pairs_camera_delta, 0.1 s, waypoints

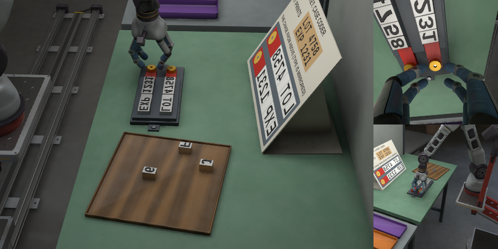R -96 -180 1696, 4 71 70, -98 -11 17, 35, tips 18 -25 146, 18 25 147, -18 25 147, -18 -25 147. Camera 927, -1 -80 -60

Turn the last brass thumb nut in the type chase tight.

position x=-2 y=+4 z=+3 rotation rx=+0.0 ry=-8.8 rz=-6.7 grip=+1 thumb thumb_x=+0 thumb_y=+0 thumb_z=+0 index index_x=+0 index_y=+0 index_z=+0 middle middle_x=+0 middle_y=+0 middle_z=+0 ring ring_x=+0 ring_y=+0 ring_z=-1
